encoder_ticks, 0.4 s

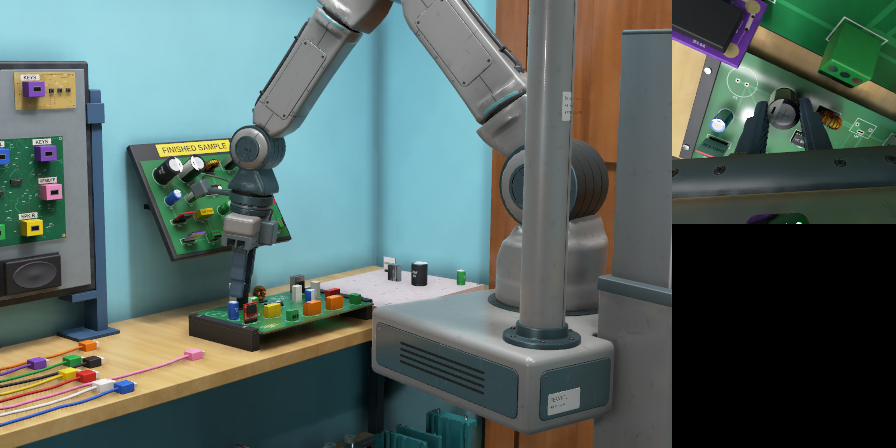R joints -16 35 12 111 -10 27 -10, 508 229 53, 10 10 -99, 70 -72 0, 28. Torso joints 509. Base. Camera -937 1014 407, 82 -55 -15, -56 -83 0
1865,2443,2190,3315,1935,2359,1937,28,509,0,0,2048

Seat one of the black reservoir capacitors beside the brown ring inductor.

1865,2441,2190,3315,1935,2364,1938,1,510,0,0,2048
